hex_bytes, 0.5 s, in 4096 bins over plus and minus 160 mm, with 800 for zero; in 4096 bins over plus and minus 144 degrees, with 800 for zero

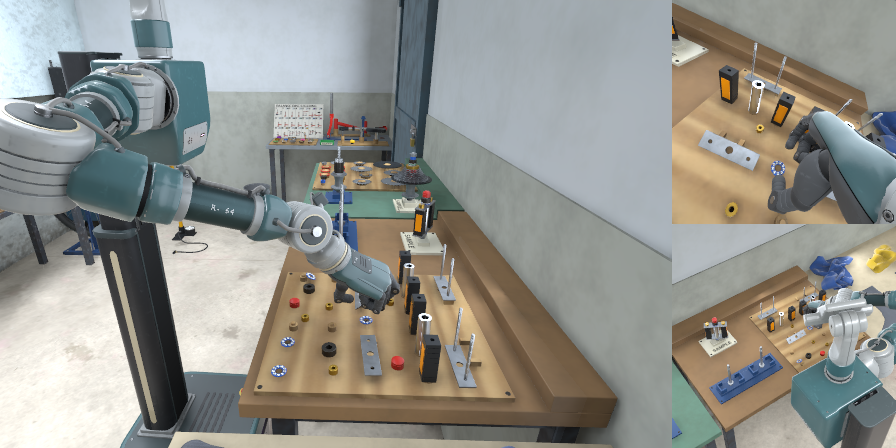R 56 400 592, 0 95 31, 100 0 -2, 23, tips 15 18 109, 17 69 107, 7 44 74, -10 40 65, -21 39 59. Base. Camera 440, 0 38 92, 100 -1 0

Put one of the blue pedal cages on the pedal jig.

7D280388E800800800D9D80682A7E38067F27FC7F98007F97FA7F78047FF800800800800800
